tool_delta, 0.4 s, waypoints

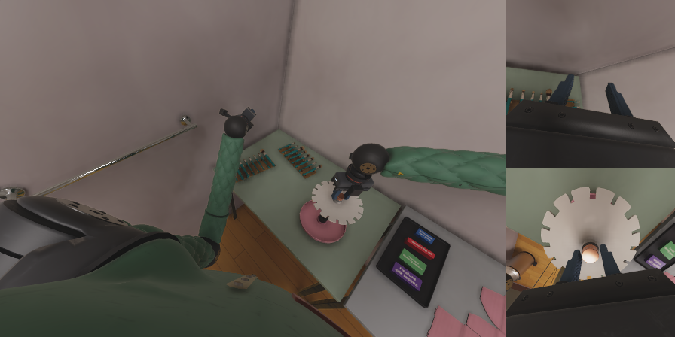R 329 561 330, -1 100 0, 100 1 -1, 35. L -27 460 706, 18 37 91, 66 -73 17, 60. Base. Camera 1563, 0 77 64, 100 0 0

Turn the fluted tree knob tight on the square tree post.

R501499500499500489490 L500500501 B500500500
